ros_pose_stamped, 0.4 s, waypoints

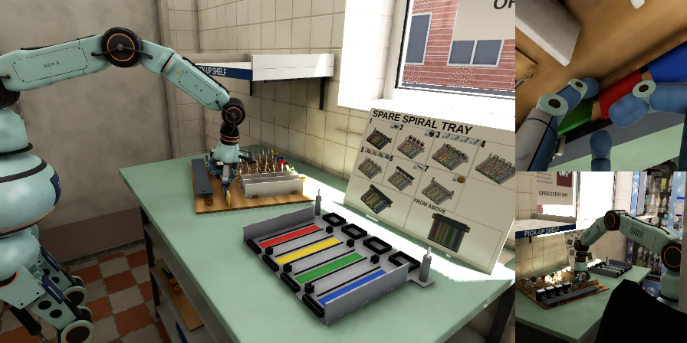R 574 -212 29, -10 17 -98, -100 -2 10, 16, tips 0 -11 151, 17 7 107, -17 9 108. Base. Camera 114 -1132 451, 51 78 -35, 84 -55 0
pose: {position: {x: 0.5738, y: -0.2118, z: 0.0292}, orientation: {x: -0.706, y: 0.701, z: 0.095, w: 0.025}}
gripper: {position: 0.0164}
thumb: {thumb_x: 0.0000, thumb_y: -0.0112, thumb_z: 0.1506}
index: {index_x: 0.0169, index_y: 0.0069, index_z: 0.1075}
middle: {middle_x: -0.0167, middle_y: 0.0094, middle_z: 0.1082}
base: {forward: 0.0000, left: 0.0000, turn_left: 0.000}

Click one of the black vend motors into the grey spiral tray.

pose: {position: {x: 0.5147, y: -0.2124, z: 0.0229}, orientation: {x: -0.705, y: 0.701, z: 0.103, w: 0.022}}
gripper: {position: 0.0199}
thumb: {thumb_x: 0.0000, thumb_y: 0.0007, thumb_z: 0.1475}
index: {index_x: 0.0166, index_y: 0.0091, index_z: 0.1084}
middle: {middle_x: -0.0162, middle_y: 0.0092, middle_z: 0.1085}
base: {forward: 0.0001, left: 0.0001, turn_left: 0.000}
